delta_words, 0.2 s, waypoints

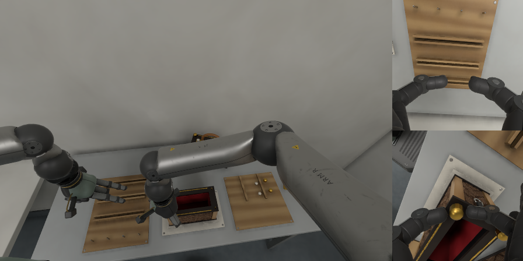R -101 704 211, 0 100 0, -67 0 75, 22, tips 0 -22 129, 23 86 142, 0 18 131, -23 80 144. L -353 625 235, 0 100 0, -99 0 -13, 25, tips 0 23 129, 23 -102 129, 0 -20 130, -23 -102 129. Base. Camera 828, 0 75 66, 100 0 0

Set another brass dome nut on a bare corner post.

R right 0 open 5t500499500i500513491m500503500r500517490 L right 0 open 1t500500500i500500500m500499500r500500500 B500500500
